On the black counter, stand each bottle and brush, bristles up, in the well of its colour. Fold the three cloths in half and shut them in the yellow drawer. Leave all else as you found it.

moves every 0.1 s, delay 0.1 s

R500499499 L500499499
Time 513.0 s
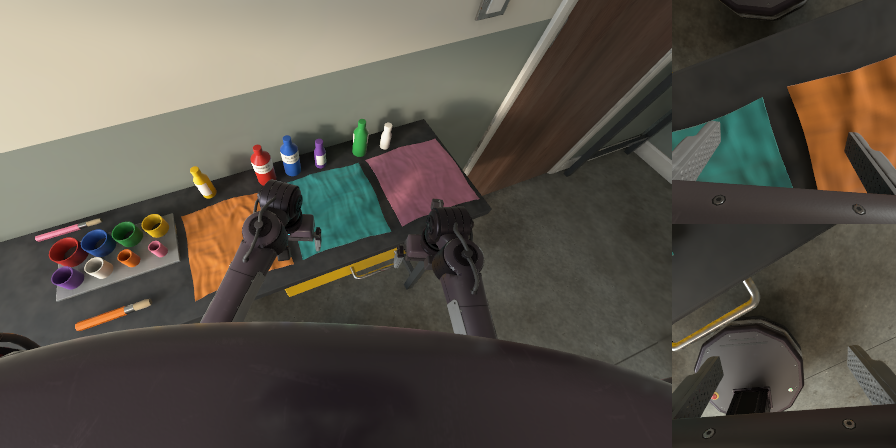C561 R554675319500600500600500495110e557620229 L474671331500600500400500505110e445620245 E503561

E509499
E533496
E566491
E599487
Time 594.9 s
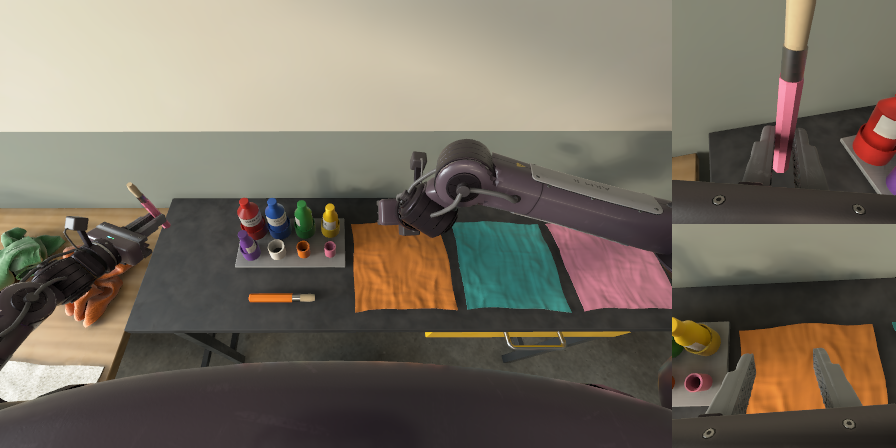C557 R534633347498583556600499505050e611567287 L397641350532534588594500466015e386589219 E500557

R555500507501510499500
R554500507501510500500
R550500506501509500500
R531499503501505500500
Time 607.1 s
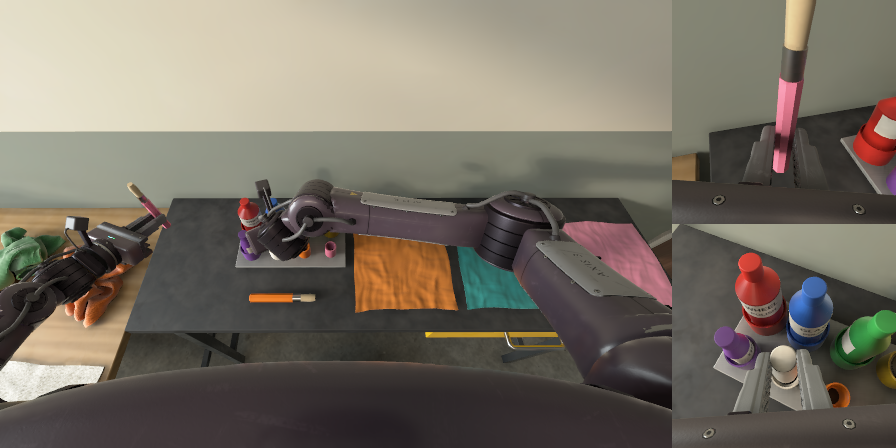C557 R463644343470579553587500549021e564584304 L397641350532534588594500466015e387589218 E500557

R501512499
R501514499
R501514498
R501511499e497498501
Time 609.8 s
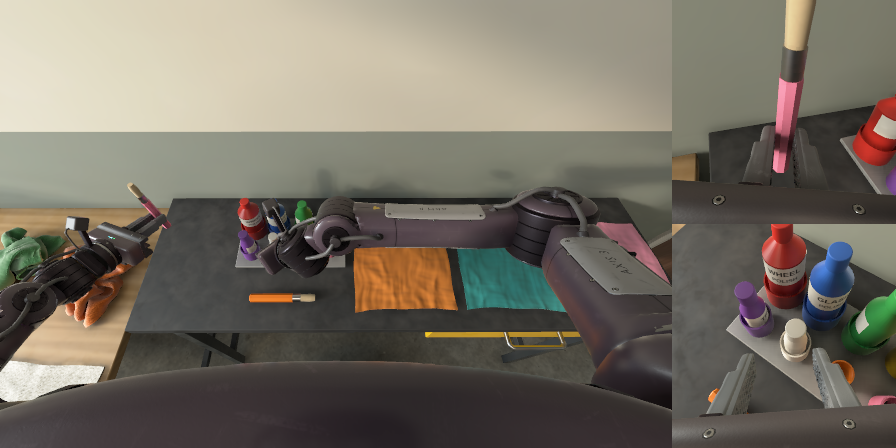C557 R466646333460578547576500565049e573581304 L397641351532534588594500466015e387589219 E500557

R504505480501483501500e516492500
R504505481500483501500e514493499
R504506482500483501500e512494499
R503507483501483501500e510495499
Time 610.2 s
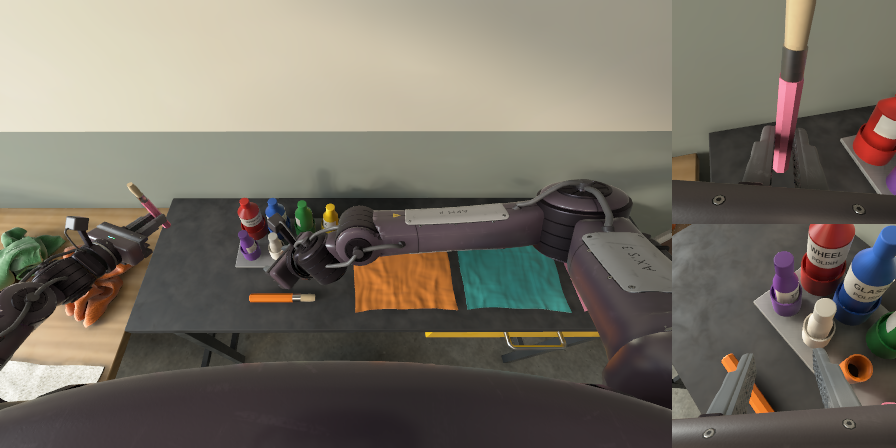C557 R467649324446577534554500584049e580577304 L397641351532534588594500466015e387589219 E500557

R503508484501482501500e507495500
R504511484500482501500
R504516483500483500500
R503520485500483500500
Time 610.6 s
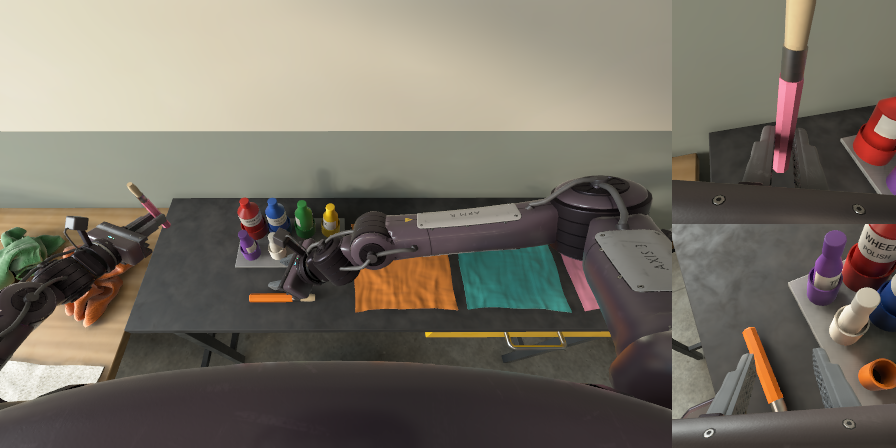C557 R468653317438576519530500595049e584575303 L397641351532534588594500466015e387589218 E500557

R502523487500483500500
R500524490500484500500
R498523492500486500497
R497520495500491500497
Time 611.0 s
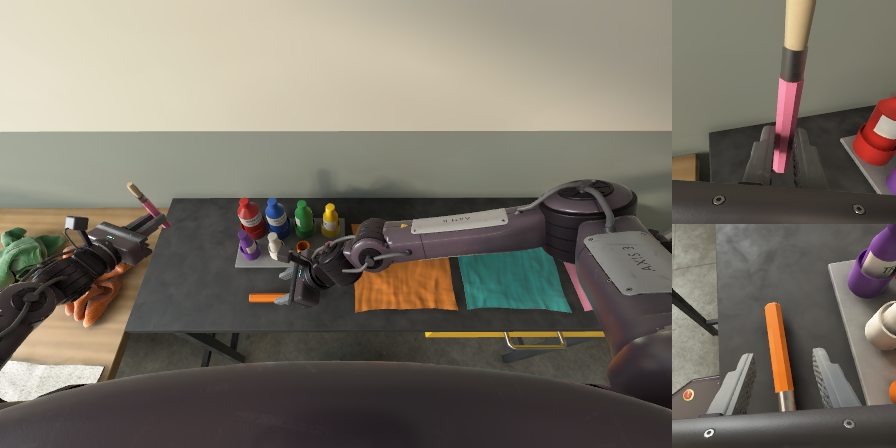C557 R468664312436576504505500600049e582577303 L397641351532534588594500466015e387589219 E500557

R494516497500497500496e486506501
R493514498e486506501
R492512498
R493509499
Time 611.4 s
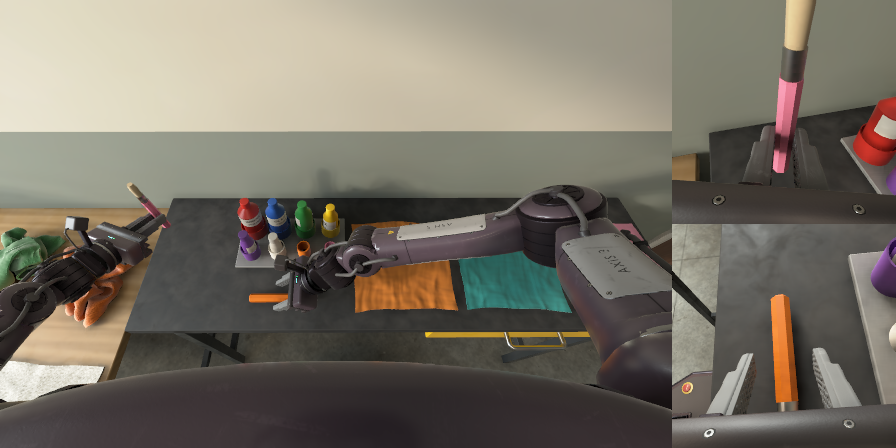C557 R465671311436577500500500600049e576579304 L397641350532534588594500466015e387589218 E500557

R496506499
R499503499
hold
hold
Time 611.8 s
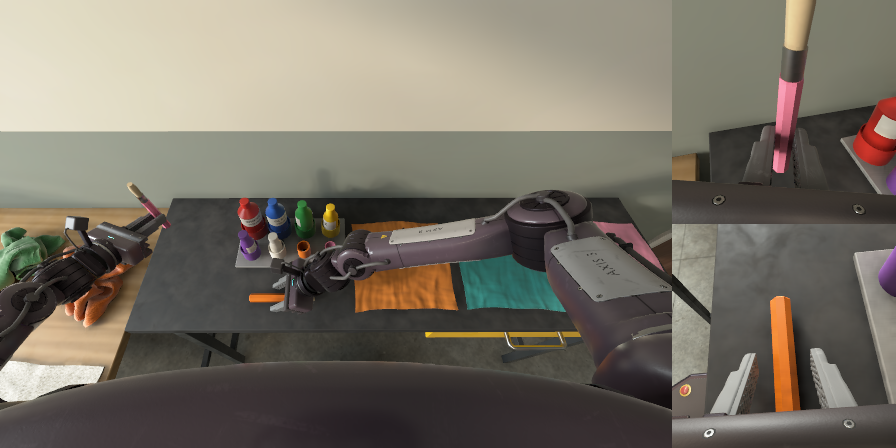C557 R464674311436577500500500600045e573582303 L397641350532534588594500466015e387589218 E500557

R501499499500500500494
hold
hold
R501499500500500500494
hold
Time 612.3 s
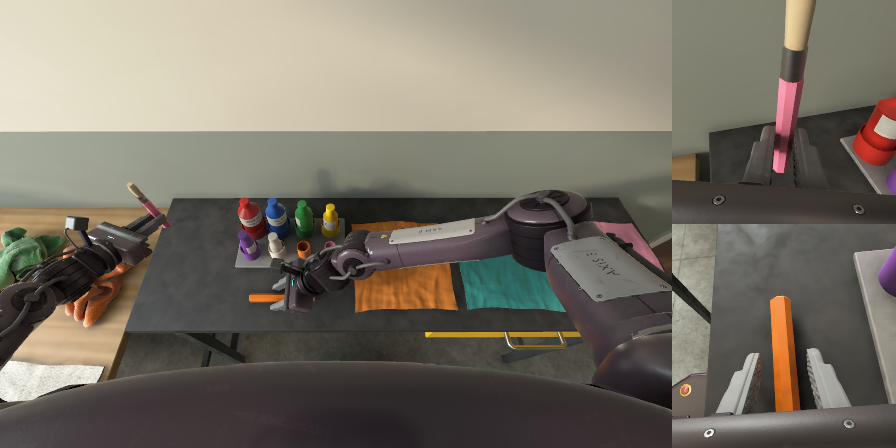C557 R464674311436577500500500600034e573582303 L397641350532534588594500466015e387589218 E500557

R501499499500500500494
hold
R501499499500500500494
hold
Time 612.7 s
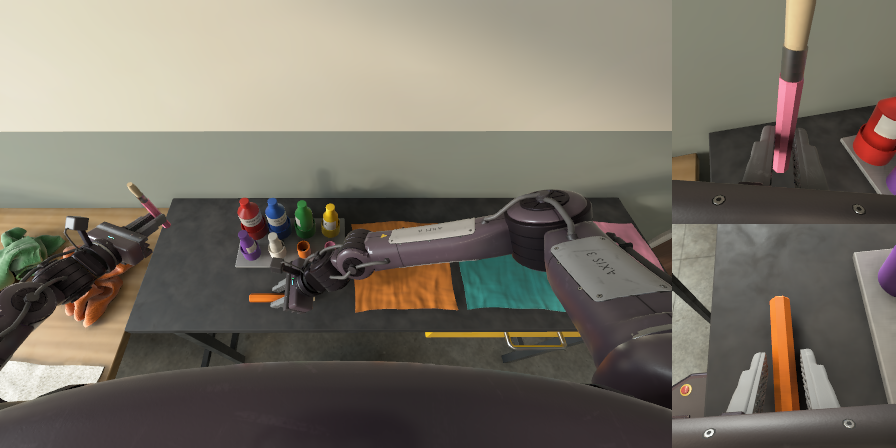C557 R464674311436577500500500600023e573582303 L397641351532534588594500466015e387589218 E500557

R501500499500500501494
hold
R501500499500500500494
hold
R501500499501500500494
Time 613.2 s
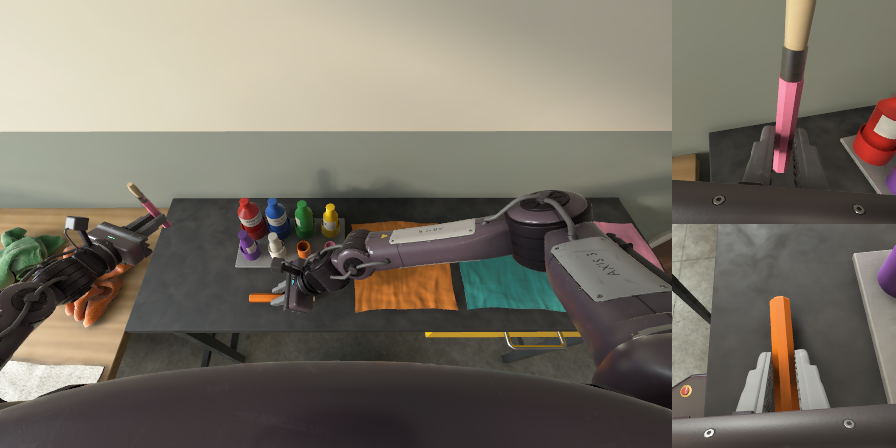C557 R463674311435576500500500600018e573582303 L397641351532534588594500466015e387589219 E500557

hold
hold
R501493499
R501485499
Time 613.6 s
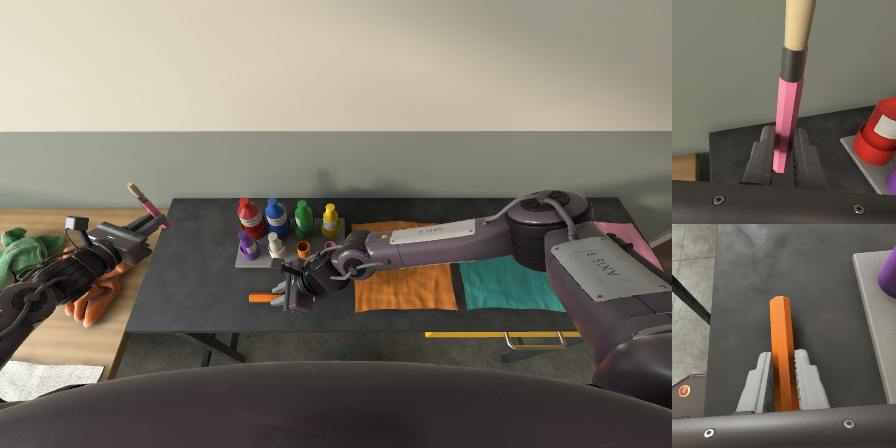C557 R464674311436576500500500600018e573582303 L397641351532534588594500466015e387589219 E500557

R502477501
R504474501502498499500
R504480502506494496500
R504489502510490495500e492482510
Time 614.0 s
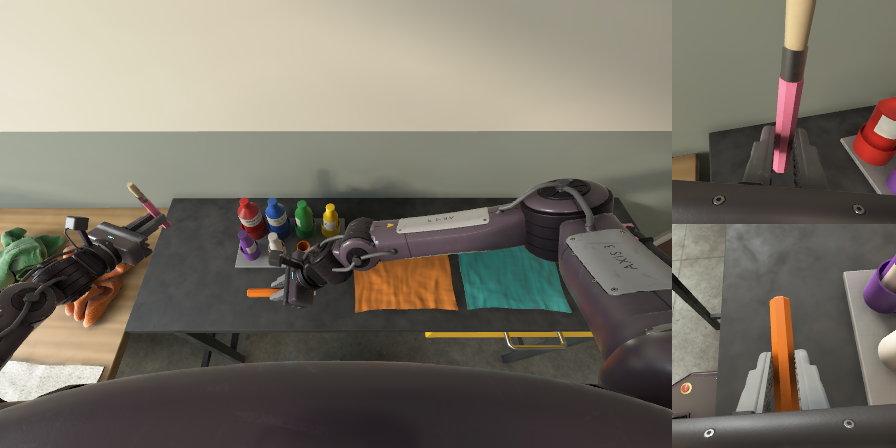C557 R464665312436577501499498600018e576578304 L397641351532534588594500466015e387589218 E500557

R504493502511488494500
R505494503512488494500
R505494503512488494500
R506494503512488494500
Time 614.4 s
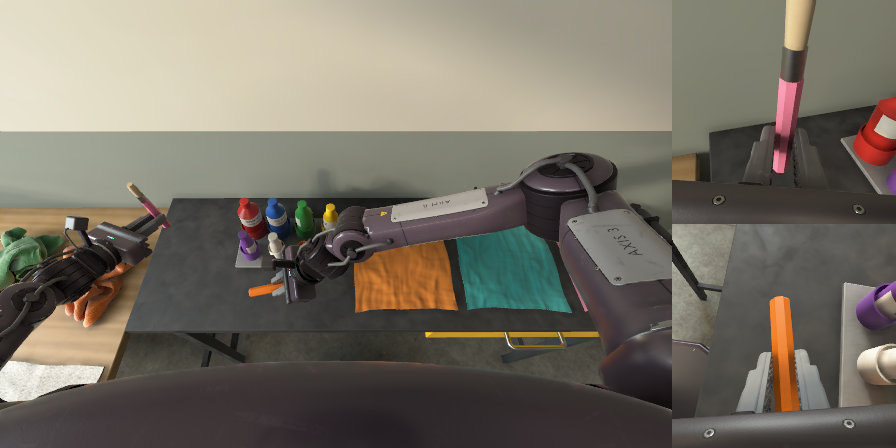C557 R466662313443582504482483597018e574570308 L397641350532534588594500466015e387589218 E500557

R506494504512489494500
R506494504511489494500
R506494503511488493500
R506493504512488494500
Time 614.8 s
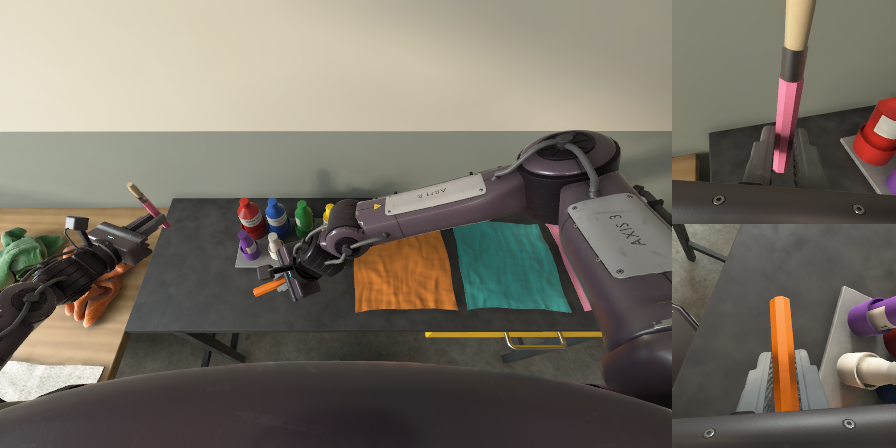C557 R468659316450586509461468586018e570564311 L397641350532534588594500466015e387589218 E500557

R505493504512489494500e490483505
R506494504512489494500e488484504
R506494504512488494500e490486503
R506494504512488494500e492486503
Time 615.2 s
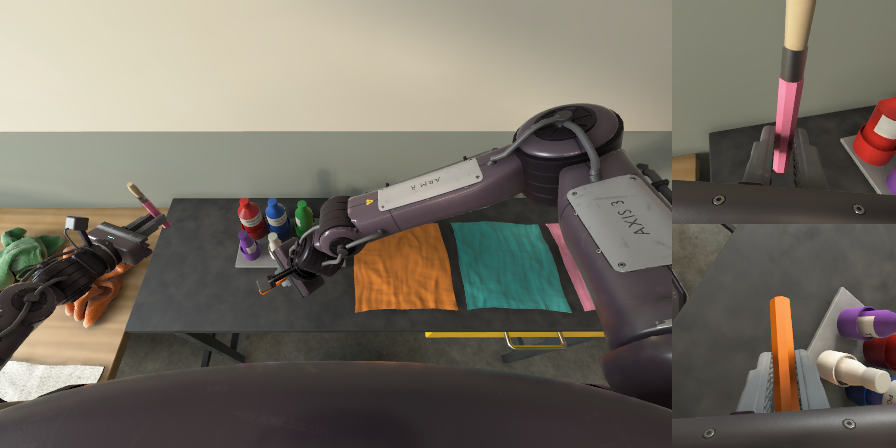C557 R470657318456588517443458571018e566557313 L397641350532534588594500466015e387589218 E500557

R505493505512489494500e490485503
R505493505511489494500
R506493504511488494500
R505493503512488494500
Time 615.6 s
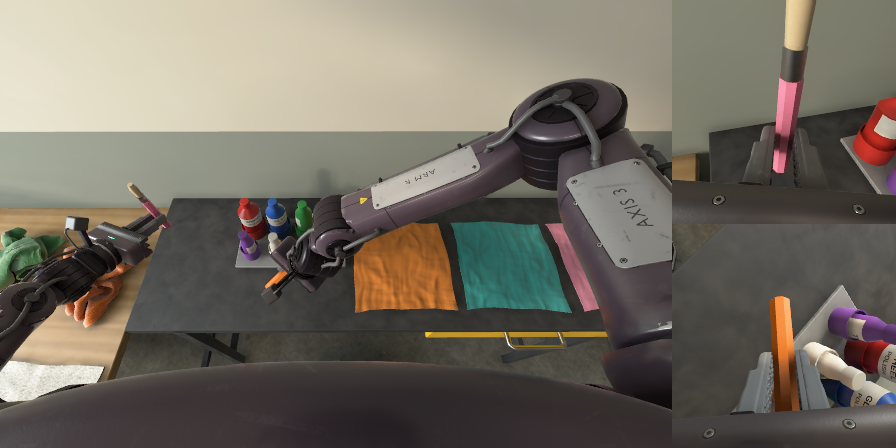C557 R472654320461588525428453551018e563551314 L397641350532534588594500466015e387589218 E500557

R505493504512489494500
R505493504512489494500
R505493505512488494500
R505494505512488494500
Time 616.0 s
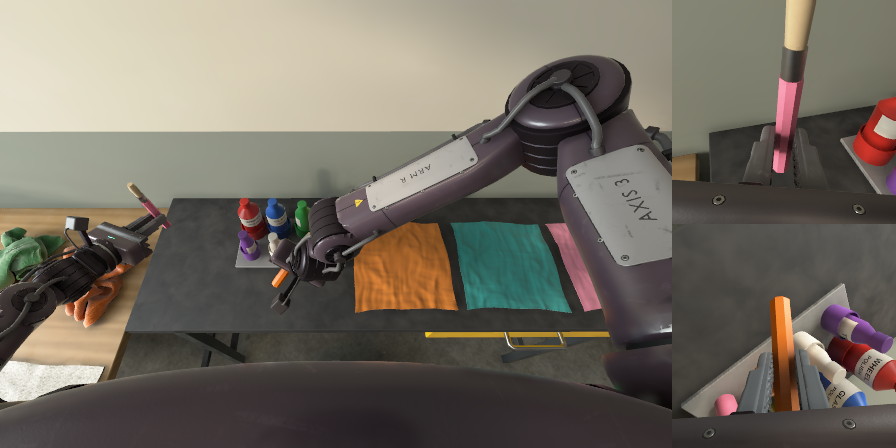C557 R474651322464587534416453529018e559545314 L397641350532534588594500466015e387589218 E500557

R504494505512489494500
R504494504512489494500
R504494505511489494500e488488499
R504495505511488494500
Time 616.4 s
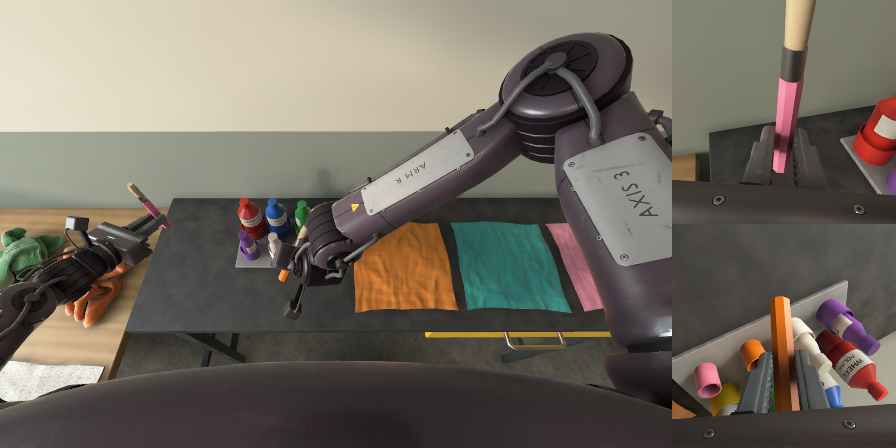C557 R476649325465583542410458508018e556541314 L397641350532534588594500466015e387589218 E500557

R504495505512488494500e496495499
R504495505512489494500e502502500
R505494507512489494500e506502500
R505493509512488495500e509500500
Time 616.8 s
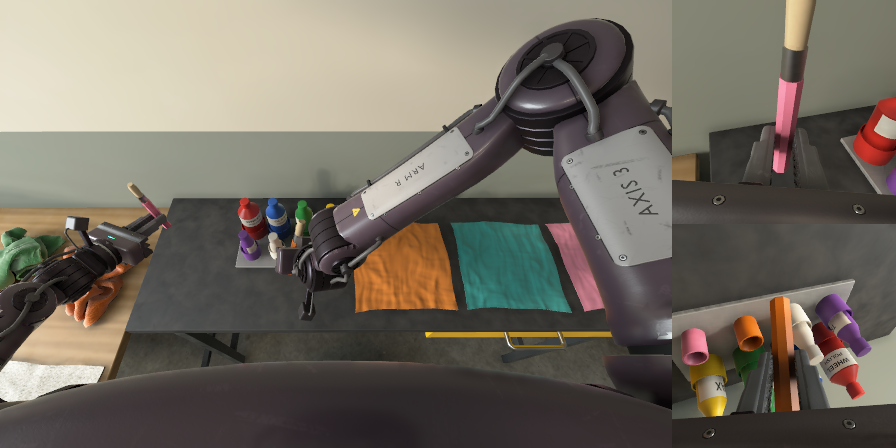C557 R477647328464578551407469482018e554538313 L397641351532534588594500466015e387589218 E500557

R505494512512488495500e509500500
R506495515512489494500e506499500
R504497517512489494500e506501500
R503499517512488494500e505501500
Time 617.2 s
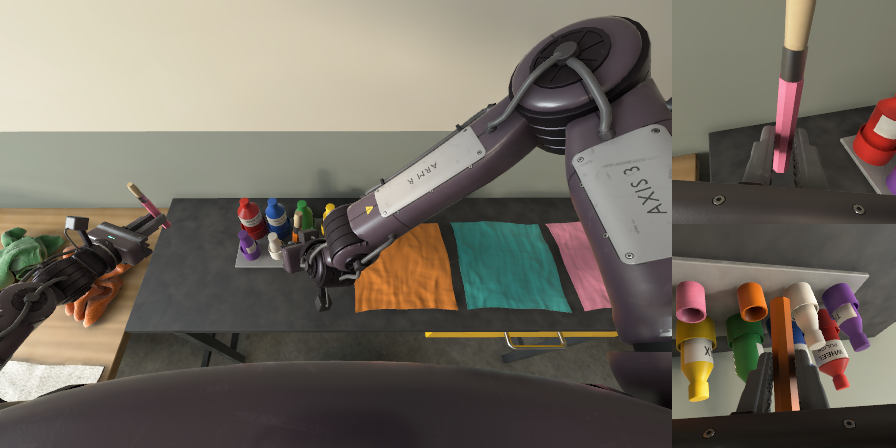C557 R479645334461571558410482461018e557537314 L397641350532534588594500466015e387589218 E500557

R504500517511488494500e503500500
R504500516511489495500e501500500
R503501511508492496500e501505501
R502503505505496498500e501506501 Le502503502
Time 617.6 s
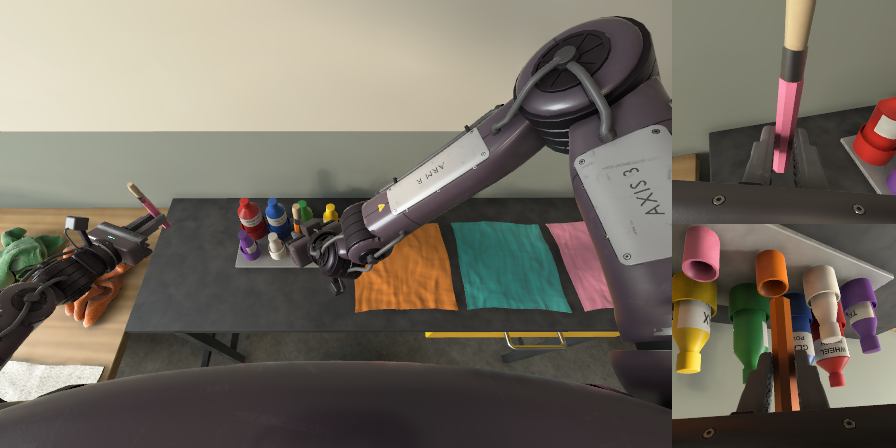C557 R480645341457565562417498445018e559538313 L397641350532534588594500466015e387589218 E500557

Re501504500
hold
R500498499500500500500
hold
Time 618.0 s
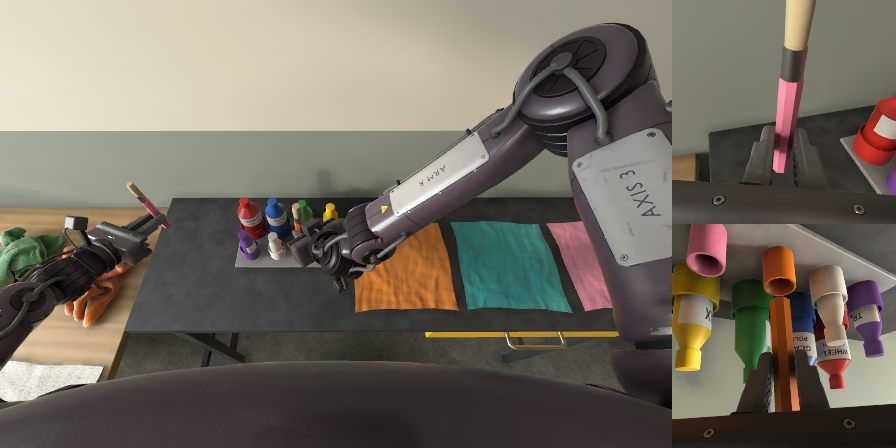C557 R480646342456564563418500443018e559539314 L397641350532534588594500466015e387589218 E500557

hold
R501502498e501506501
R502505498e503510501
R502506498e505510500
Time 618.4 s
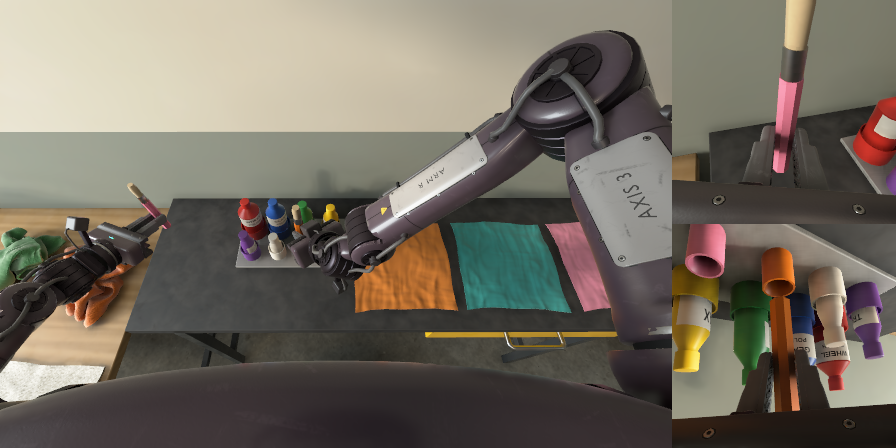C557 R480647342456564563418500443018e560541314 L397642350532534588594500465015e388590218 E500557

R502507498e506512500
R501507499e504513501
R501508499e502511501
R501510498e501512500
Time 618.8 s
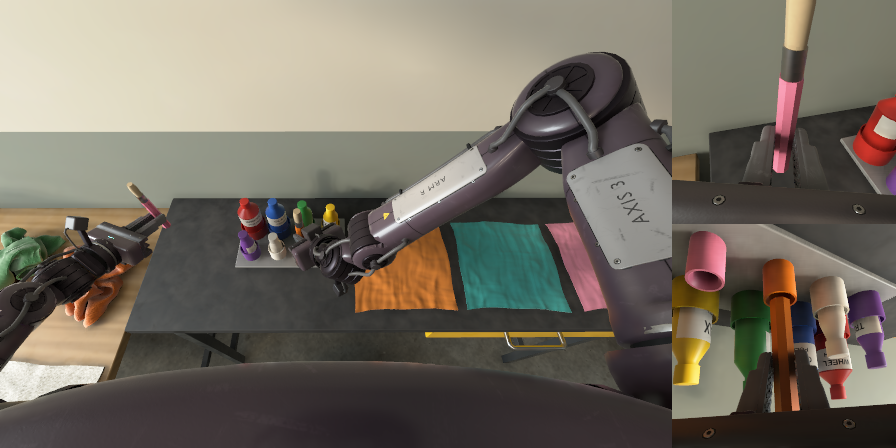C557 R480650342456564563418500443018e562545314 L397641350532534588594500466015e387589218 E500557

R501511499e503514500
R501512499e505517499
R501512499e506520498
R501510499e505516498
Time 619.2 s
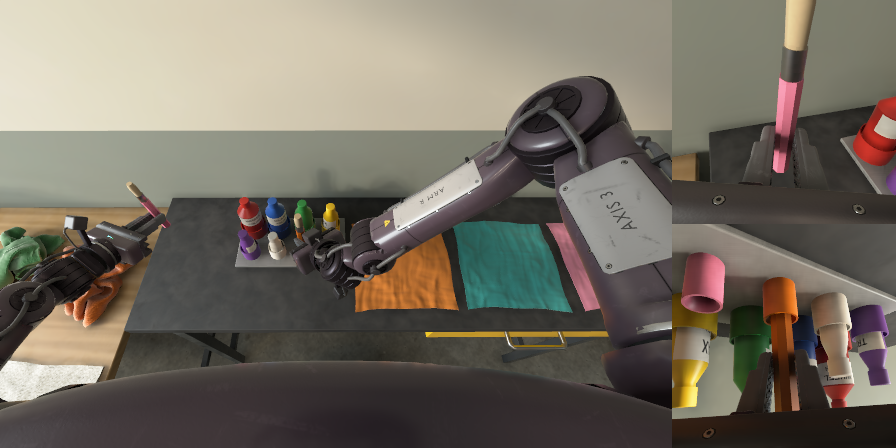C557 R480655342456564563418500443018e563551314 L397641350532534588594500466015e387590218 E500557

R501508498e504514498
hold
hold
hold
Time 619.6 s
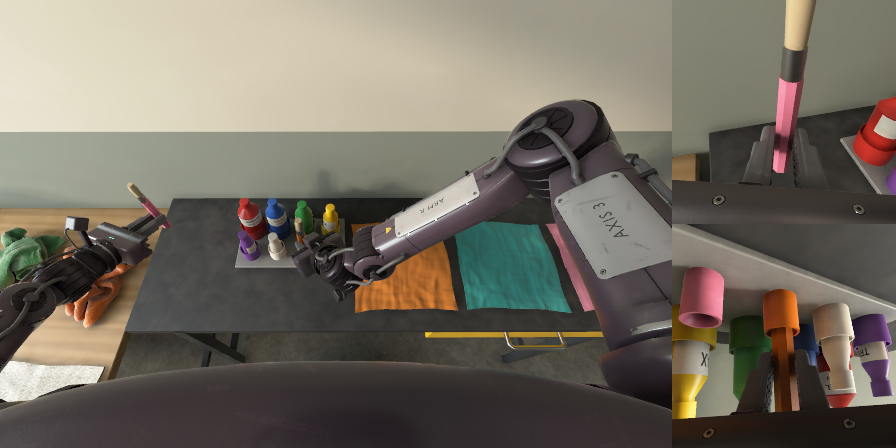C557 R480658342456564563418500443018e565556313 L397641350532534588594500466015e387590218 E500557

R501500499500500500517
hold
hold
hold
hold
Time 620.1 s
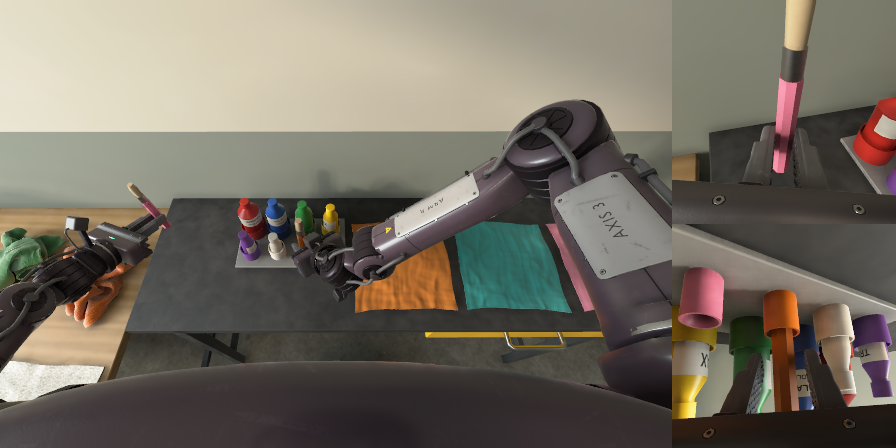C557 R480659342456564563418500443036e565556313 L397641350532534588594500466015e387590218 E500557

hold
hold
hold
hold
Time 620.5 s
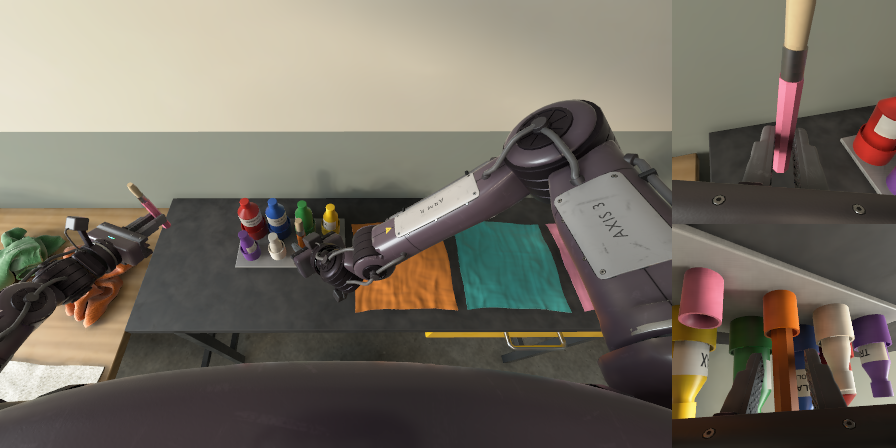C557 R480659342456564563418500443035e565556313 L397641350532534588594500466015e387590218 E500557

hold
hold
R502498498 L502499498
R504496495e507501499 L507499496
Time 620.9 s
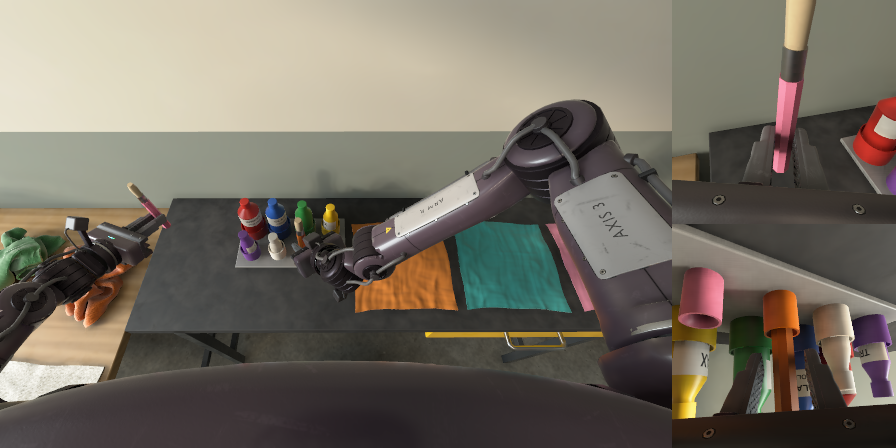C557 R480659342456564563418500443035e565556313 L397641350532534588594500466015e387590218 E500557

R507493491500500500504e513502498 L513500493
R511490486e518502497 L520501489
R514487483e523501496 L526502486
R515489485497503502500e528506493 L528502485
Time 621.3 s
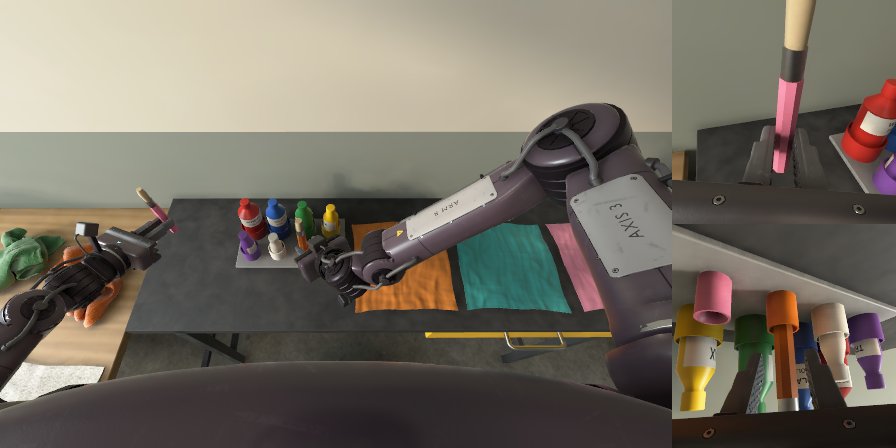C557 R484655338456564563418500443035e570557312 L403642347532535588594500466015e389590215 E500557

R516492490494507504500e531511490 L528502485
R516495493491510505500e529511489 L528502486
R516496495489512505500 L528503486
R516496496489512506500 L528502487
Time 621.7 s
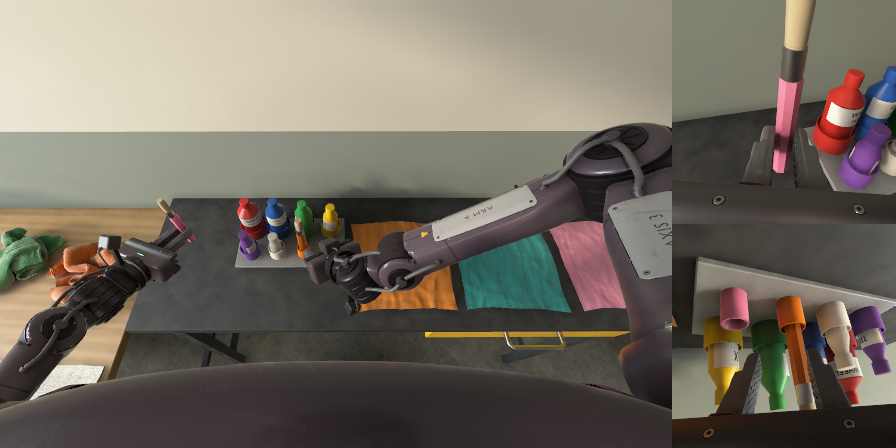C557 R490652334460568561412490453039e583560308 L415643341532534588594500466015e392591210 E500557

R516497495489512506500 L529502488
R516497495489512506500 L530502489
R517497496489512506500 L530502490
R517497496489512506500 L529501492
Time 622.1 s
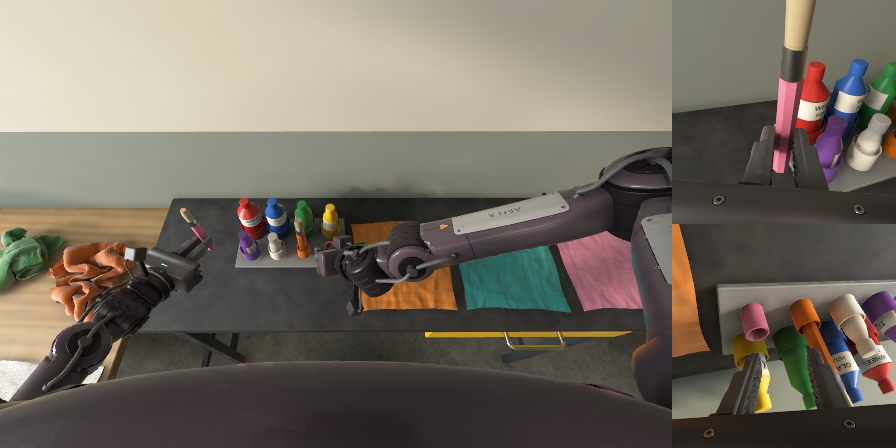C557 R497651332464575556407475473039e592563303 L427645337532534588594500466015e396592205 E500557

R516497496489512506500 L530501493
R516498497488512506500 L531501495
R516499498488513505500 L531500496e514511498
R516499498489513505500 L531500496
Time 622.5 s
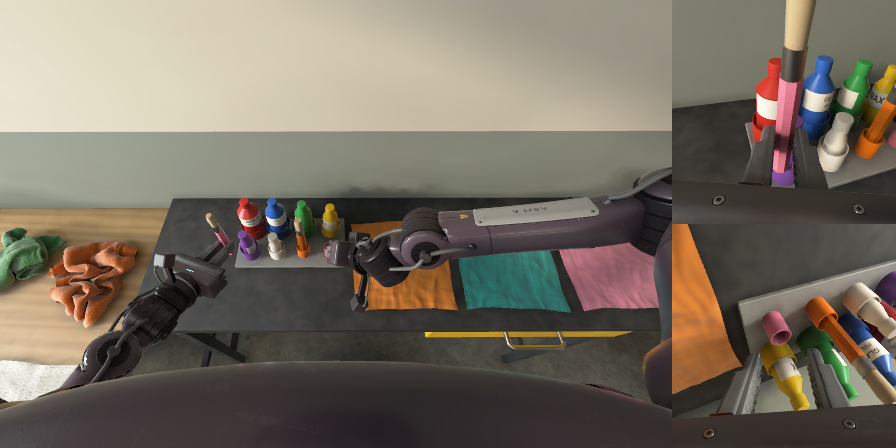C557 R503650331467581548407464496039e599565298 L440646334532534588594500466015e401595203 E500557

R516499497489512506500 L531500496
R515499498489512506500 L530500496
R514500499489512506500 L530501496
R514501499489512506500 L530501496
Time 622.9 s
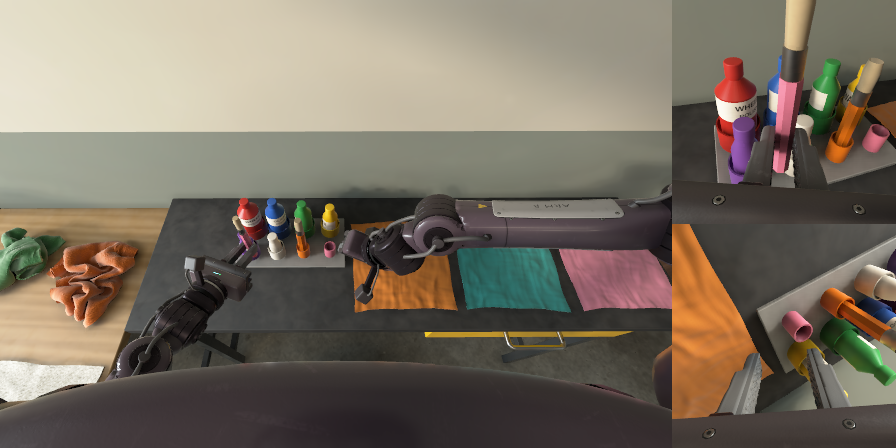C557 R510650331468586540412457521039e604565294 L453646333532535588594500466015e407600203 E500557

R514501499489512506503 L530500496
R514501500489512506500 L531500496e509509505
R514501500489512505500 L531500496e500507511
R514501500489512505500 L530501496e496507515
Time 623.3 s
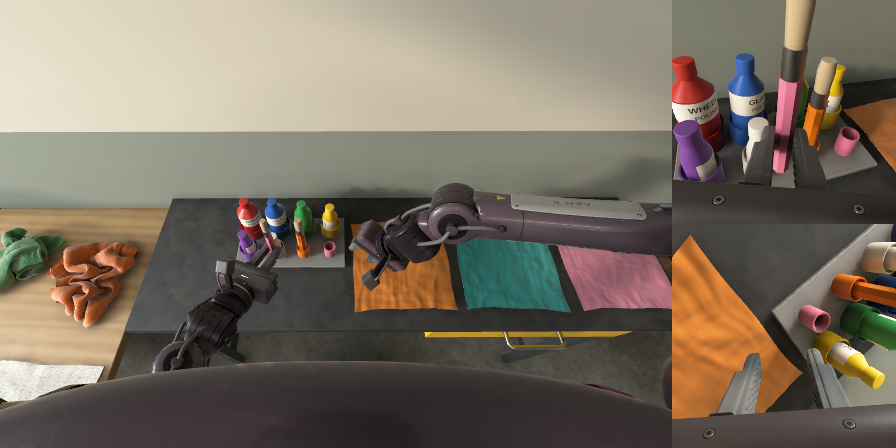C557 R516651331466589532422455544042e608564291 L467647332532534588594500466015e412604203 E500557

R514501501489512506500 L529502496e497508517
R513501501489512506500 L530501497e499509519
R514501501489512506500 L529501498e501510521
R513502500488512506500 L525502500e502510520
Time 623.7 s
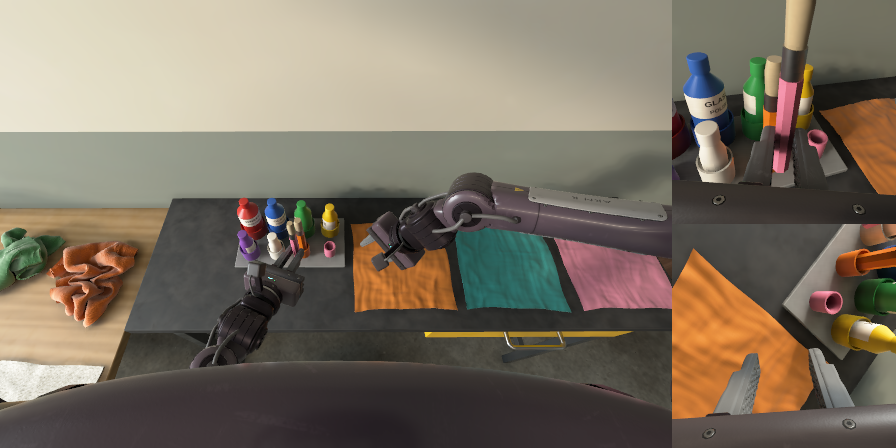C557 R522651331463590523436458564042e612564287 L480647331532534588594500466015e411607210 E500557

R514502500488512506500 L521501501e503509519
R513501500489512506500 L518501503e504508519
R513501501489512505500 L517502505e504508520
R513501501489512505500 L516502507e505508521
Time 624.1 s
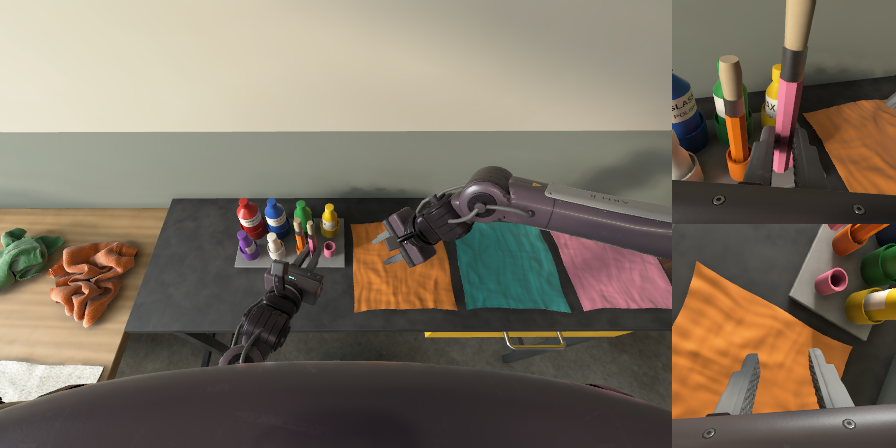C557 R528652332458590514454466582042e615563283 L489648332532534588594500466015e412611218 E500557

R513501501489512506500 L515502508e505508521
R513501501489512506500 L512502508e504506519
R512501501489512506500 L508502509e504505517
R513501501489512506500 L505502510e503503516
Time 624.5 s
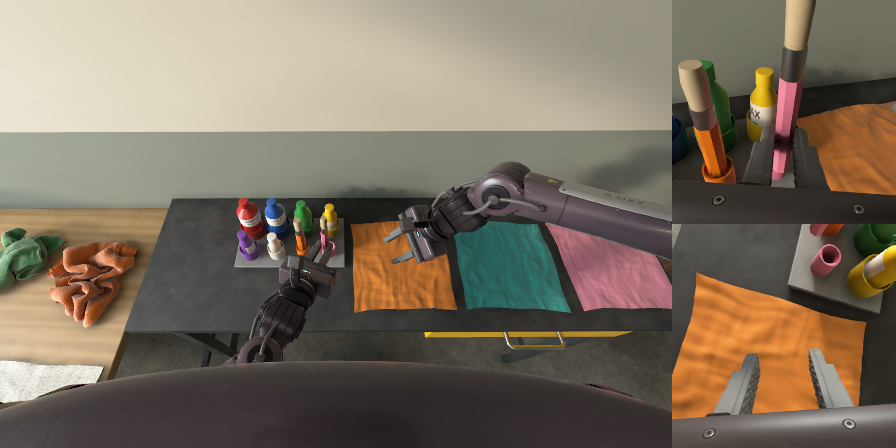C557 R534653333452588507473478593042e617563280 L495650336532535588594500466015e414614227 E500557

R513501501489512505503 L503502510e502503515
R512500501489512505500 L502502510e501502515
R511500501489512506500 L501502511e500502516
R509500501492510505500 L501501508e499501514
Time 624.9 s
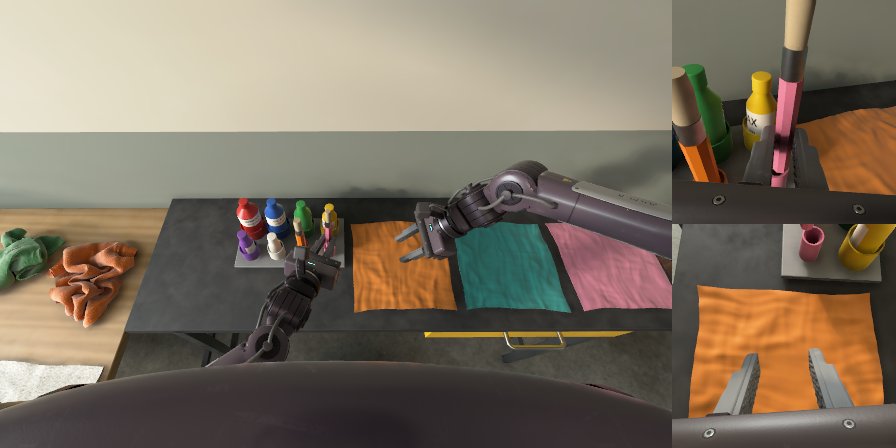C557 R540653334446584502492493599042e618564278 L497651341532535588594500466015e415615233 E500557

R506500501495506503500 L500501505e499500511
R503499500497503501500 Le499499507
R500499499
hold
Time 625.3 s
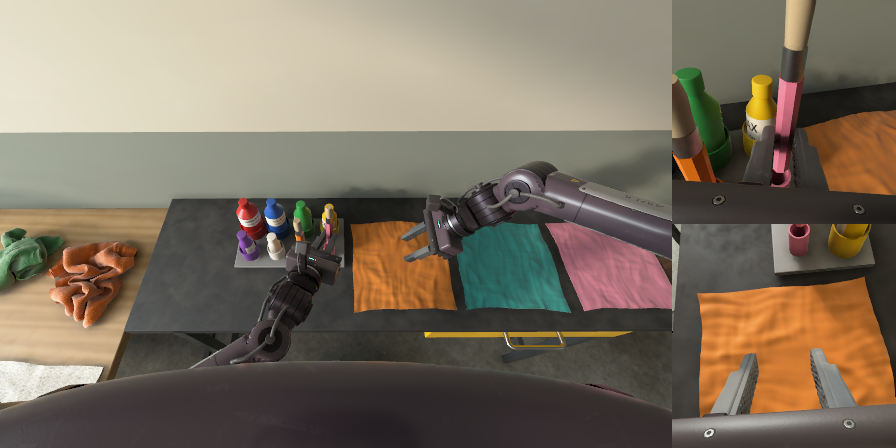C557 R542654334442582500501500600045e619564276 L497651343532535588594500466015e414615237 E500557

hold
L500499499
hold
hold
hold
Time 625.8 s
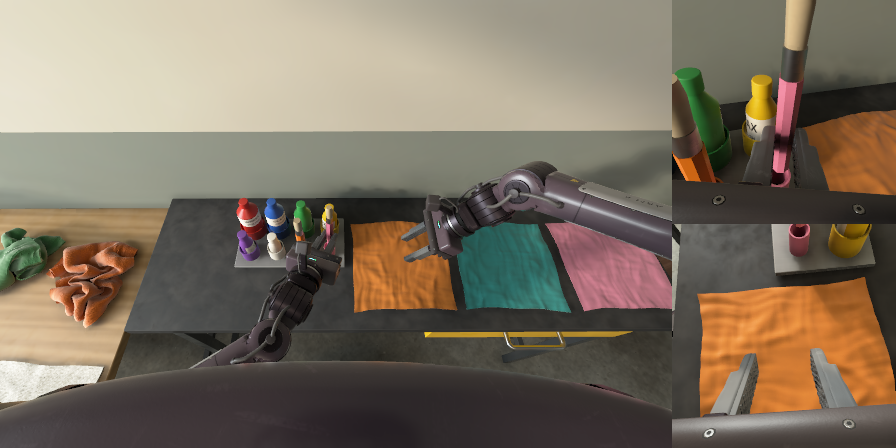C557 R542654334443582500500500600045e619564277 L497651343532535588594500466015e414615237 E500557

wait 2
R497499499 L498500499
L497500500
hold
L499499499
hold
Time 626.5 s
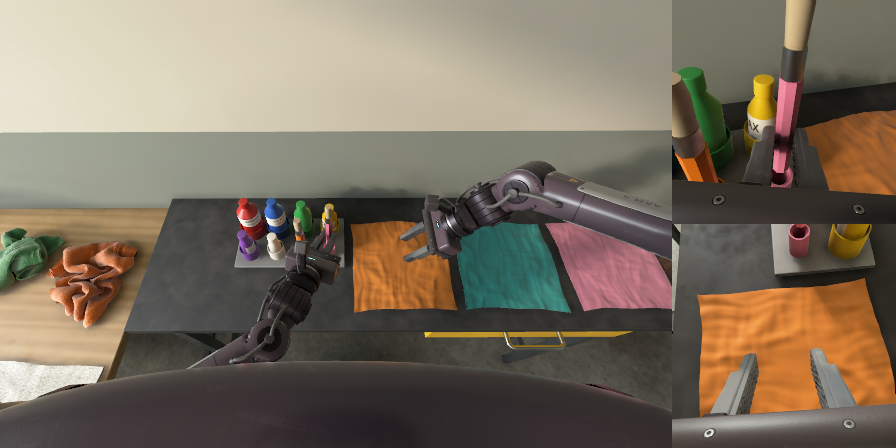C557 R542654334443582500500500600045e619564277 L497652343532535588594500466015e414615238 E500557

hold
L499501499
L499504498
L499506498
L499507499
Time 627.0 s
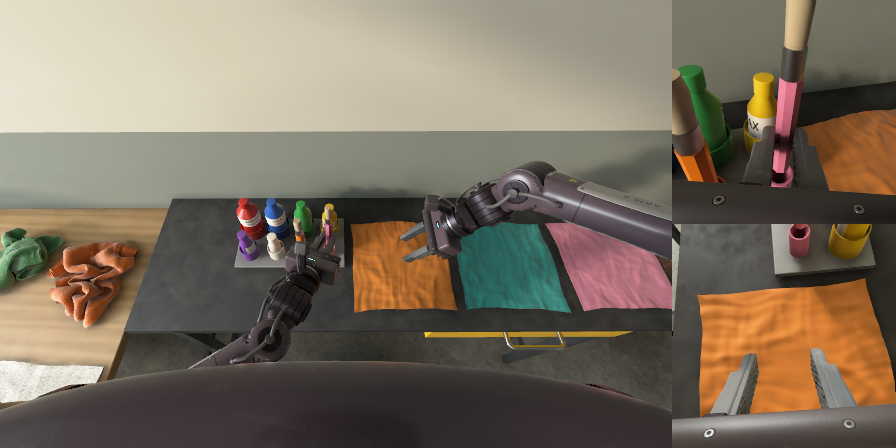C557 R542654334443582500500500600045e619564277 L497652343532535588594500466015e414615237 E500557

L499507499
L499507499
L498507499
L499507499
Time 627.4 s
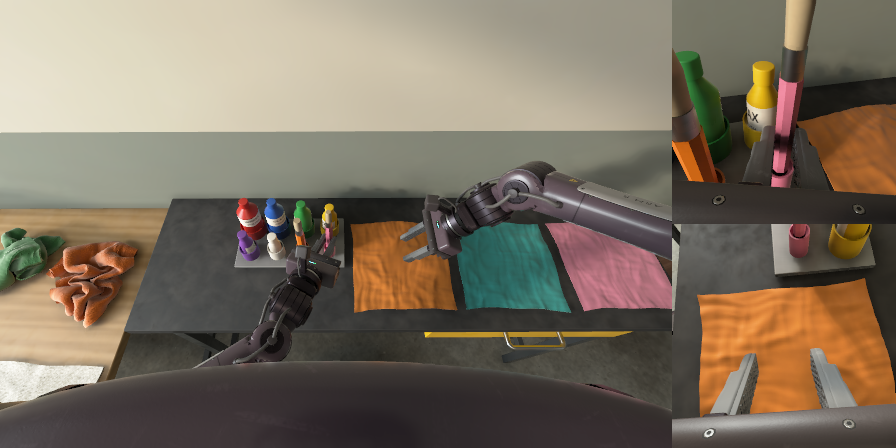C557 R542654334443582500500500600045e619564277 L497655343532535588594500466015e415615238 E500557

L499509499
L499510499
L499508499
L499505499
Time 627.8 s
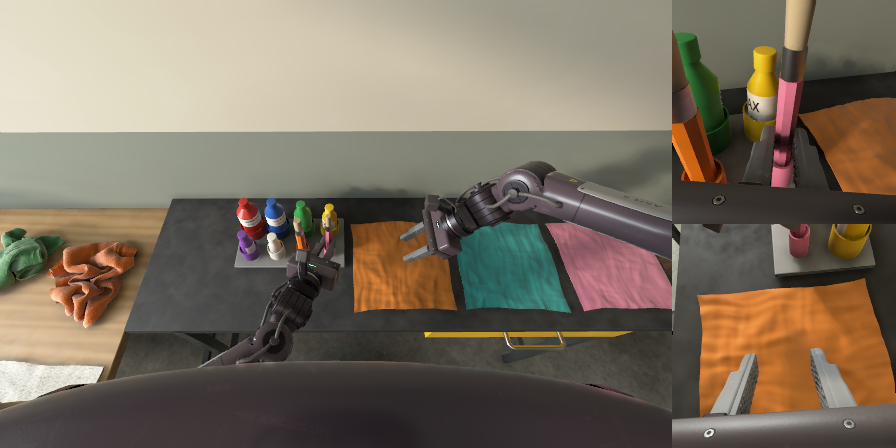C557 R542654334443582500500500600045e619564277 L497660343532534588594500466015e416616238 E500557

L499502499
hold
hold
L499499499500500500517
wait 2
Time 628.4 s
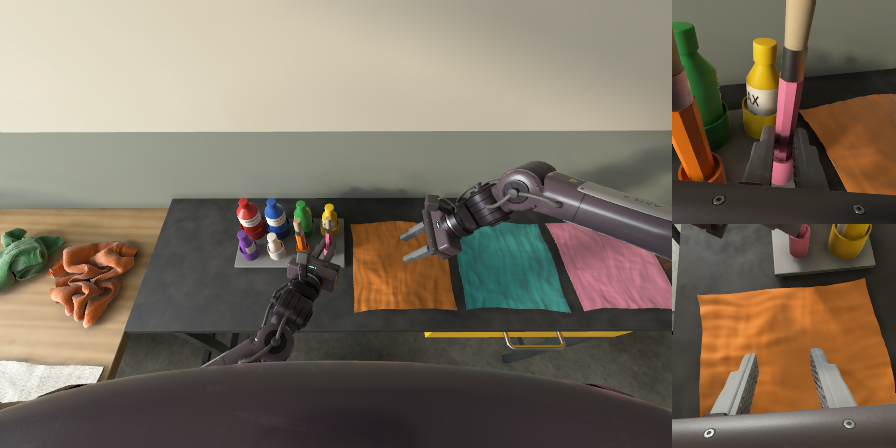C557 R542654334443582500500500600045e619564277 L497661343532535588594500466015e416616238 E500557

hold
hold
hold
hold
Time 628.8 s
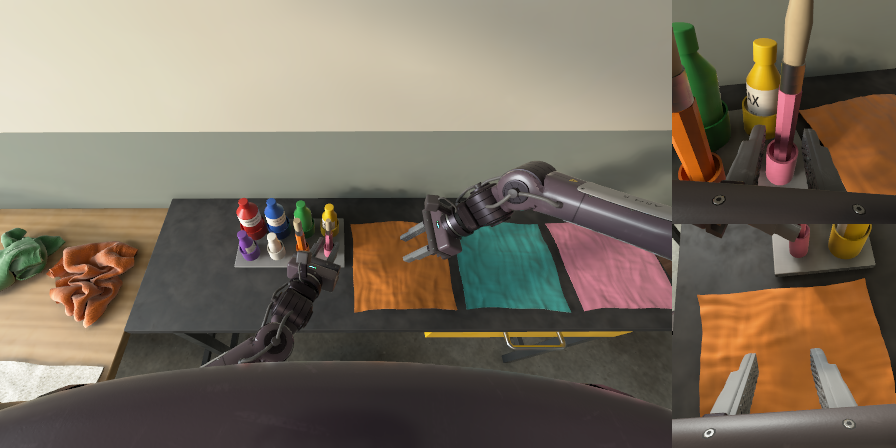C557 R542654334443582500500500600045e619564277 L497661343532535588594500466032e416616238 E500557

hold
hold
hold
hold
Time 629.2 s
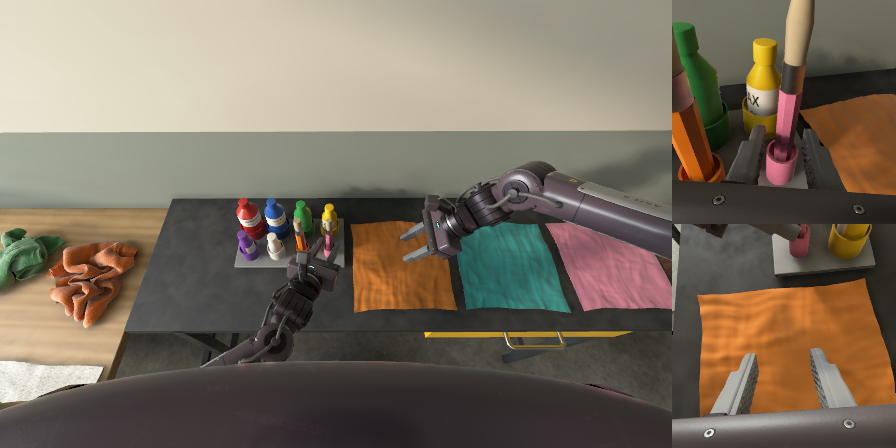C557 R542654334443582500500500600045e619564277 L497661343532535588594500466032e416616238 E500557

hold
hold
hold
hold
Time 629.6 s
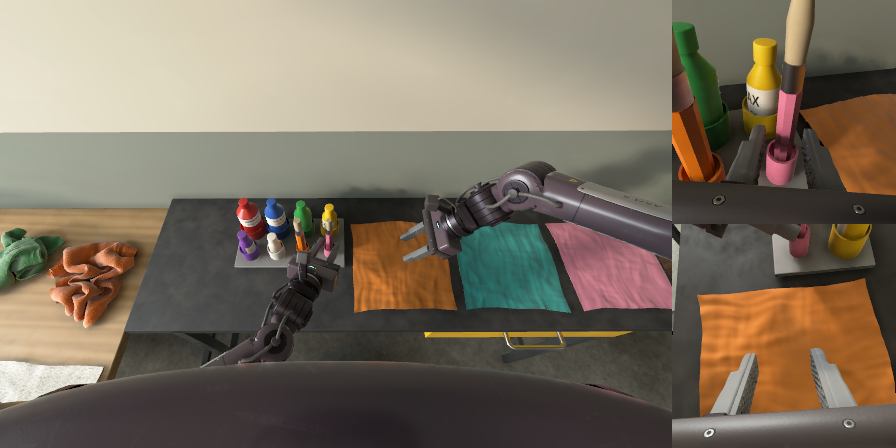C557 R542654334443582500500500600045e619564277 L497661343532535588594500466032e416616238 E500557

hold
L499499498500500500503
L498497494
L496494489501500500506
